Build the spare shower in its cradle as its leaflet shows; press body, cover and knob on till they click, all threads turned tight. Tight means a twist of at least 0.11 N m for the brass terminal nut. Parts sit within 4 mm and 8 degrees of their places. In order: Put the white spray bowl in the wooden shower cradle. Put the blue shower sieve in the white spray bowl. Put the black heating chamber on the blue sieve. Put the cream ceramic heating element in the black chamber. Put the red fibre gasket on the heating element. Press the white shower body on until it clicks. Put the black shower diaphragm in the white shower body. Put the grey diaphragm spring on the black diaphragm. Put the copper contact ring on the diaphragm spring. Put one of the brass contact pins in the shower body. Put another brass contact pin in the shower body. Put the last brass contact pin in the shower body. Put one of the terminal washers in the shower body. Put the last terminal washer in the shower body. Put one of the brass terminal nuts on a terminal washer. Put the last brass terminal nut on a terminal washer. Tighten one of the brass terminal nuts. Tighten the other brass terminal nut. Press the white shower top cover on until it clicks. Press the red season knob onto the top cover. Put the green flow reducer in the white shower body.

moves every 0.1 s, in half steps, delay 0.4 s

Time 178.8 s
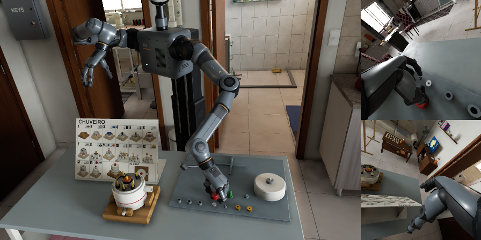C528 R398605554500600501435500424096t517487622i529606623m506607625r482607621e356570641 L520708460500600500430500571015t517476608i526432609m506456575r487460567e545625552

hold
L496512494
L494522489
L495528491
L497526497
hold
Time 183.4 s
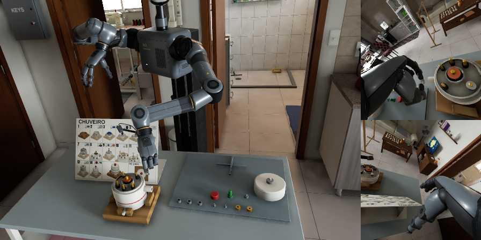C528 R398605554500600501435500424096t517487622i529606623m506607625r482607621e356570640 L451673471500600501468499595004t516470608i525444609m506456566r487459559e523623539

L503516499500500500500
L502510501
hold
hold
hold
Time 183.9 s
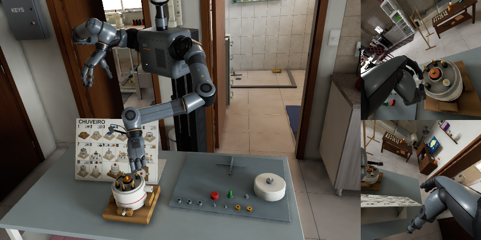C528 R398605554500600501435500424096t517487622i529606623m506607625r482607621e356570641 L441677473498600501474499597004t516470608i525444609m506456566r487459559e517626539

hold
L500502500499500502500
L500504500498500506500
L499508502498500506500t502496498i500503499m500499499r500499499
L500510500
L500512500
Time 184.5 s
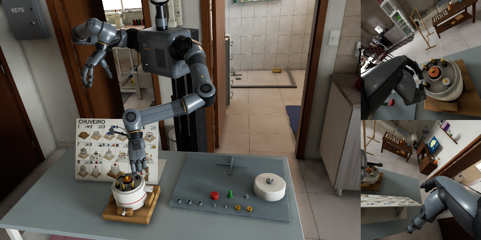C528 R398605554500600501435500424096t517487622i529606623m506607625r482607621e356570641 L442678473499600501474499597004t516470608i525444609m506456566r487459559e517626539

L500512500
L500500500
hold
hold
hold
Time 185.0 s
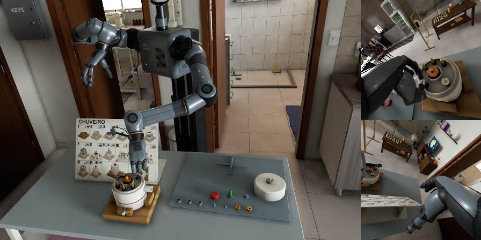C528 R398605554500600501435500424096t517487622i529606623m506607625r482607621e356570641 L442680473496600500474499597004t517470607i525444609m506455565r487458558e518627540

hold
hold
L499496502
L499492502
L499492502
